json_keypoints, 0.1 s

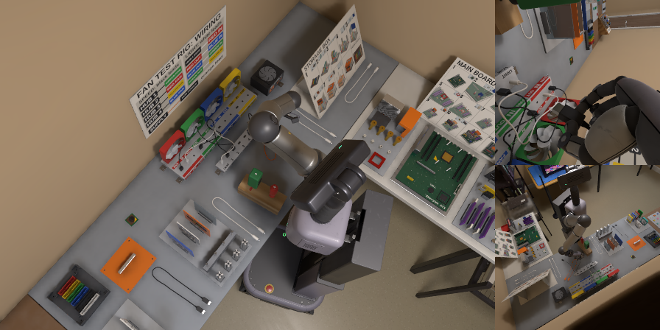R 354 -321 1043, 54 -17 -83, 35 94 4, 3, tips 16 31 90, 15 54 92, 6 39 52, -8 37 46. Base. Camera 221 376 2443, 7 -36 -93, -95 -30 5
{"arm": {"points": [289.1, -301.2, 1141.9, 349.8, -332.3, 1042.4, 357.9, -310.6, 1043.3], "thumb": [15.8, 30.7, 90.2], "index": [14.8, 54.3, 92.2], "middle": [5.6, 38.5, 52.0], "ring": [-8.3, 36.8, 46.4]}, "base": [0.0, 0.0, 0.000]}

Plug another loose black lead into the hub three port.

{"arm": {"points": [298.2, -304.1, 1051.9, 377.6, -340.4, 968.9, 384.6, -321.7, 969.8], "thumb": [20.1, 58.0, 64.0], "index": [23.6, 20.3, 59.4], "middle": [5.6, 38.5, 51.2], "ring": [-8.3, 36.8, 46.5]}, "base": [0.0, -0.1, 0.000]}
